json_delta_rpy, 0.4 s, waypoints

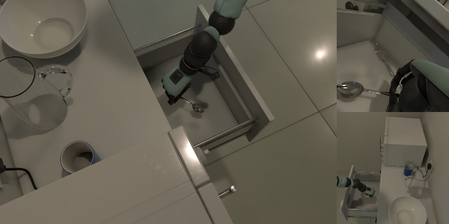R 301 90 60, -7 -1 -100, 100 3 -7, 0, tips 16 37 108, 21 53 109, 5 44 65, -12 42 57, -28 39 53. Base. Camera 578 406 1007, -21 -29 -93, -81 59 0

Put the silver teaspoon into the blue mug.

{"arm": {"position": {"x": 24.2, "y": 43.1, "z": 138.8}, "rotation": {"roll": -8.8, "pitch": -8.3, "yaw": 17.6}, "thumb": {"thumb_x": 0.8, "thumb_y": 2.7, "thumb_z": -0.9}, "index": {"index_x": 0.0, "index_y": -1.4, "index_z": -1.1}, "middle": {"middle_x": 0.0, "middle_y": 0.1, "middle_z": 0.0}, "ring": {"ring_x": 0.2, "ring_y": -0.4, "ring_z": 0.2}, "little": {"little_x": 0.3, "little_y": -0.3, "little_z": 0.3}}, "base": {"forward": -0.1, "left": 0.1, "turn_left": 0.0}}
